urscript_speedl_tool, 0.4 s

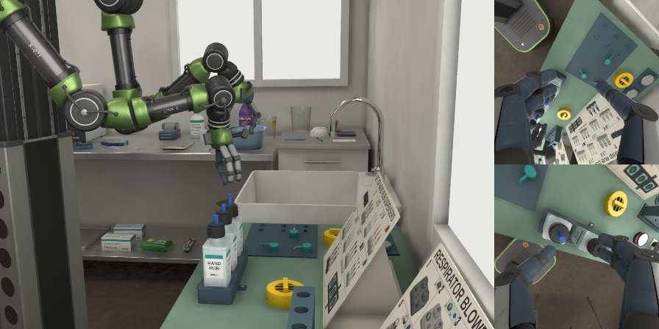R -56 334 1420, 20 95 -26, 36 -32 -88, 57, tips 0 -38 145, 12 37 146, -12 37 147. L -26 233 1631, 0 100 0, 94 0 34, 54, tips 0 36 145, 12 -35 146, -12 -35 146. Base. Camera 592, 0 20 98, 100 2 0

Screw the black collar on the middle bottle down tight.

speedl(in_tool([-0.020, 0.035, -0.018, -0.31, 0.79, -1.31]), a=5) # right
rq_move(139) # right
set_thumb([0.000, 0.000, 0.000]) # right
set_index([0.000, 0.000, 0.000]) # right
set_middle([0.000, 0.000, 0.000]) # right
speedl(in_tool([0.000, 0.000, 0.000, 0.00, 0.00, 0.00]), a=5) # left
rq_move(144) # left
set_thumb([0.000, 0.000, 0.000]) # left
set_index([0.000, 0.000, 0.000]) # left
set_middle([0.000, 0.000, 0.000]) # left
set_base([0.000, 0.000, 0.000])
